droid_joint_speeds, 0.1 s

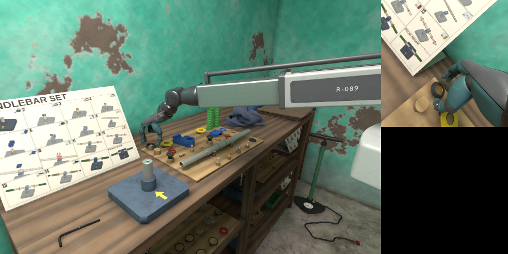R joints -31 80 236 -1 -42 2, 744 439 43, 2 1 -100, 87 50 2, 54, tips 15 13 122, 24 82 123, 6 82 123, -9 31 78, -18 32 71. Torso joints 687. Base. Camera -53 769 433, 78 -51 -36, -55 -84 2

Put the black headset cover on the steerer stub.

[-0.01, -0.08, 0.014, -0.01, 0.08, 0.01, 0.42, 0.000, 0.000, 0.000, 0.000, 0.000, 0.000, 0.000, 0.000, 0.000, 0.000, 0.000, 0.000, 0.000, 0.000, 0.000, 0.000, 0.000, 0.000, 0.00]
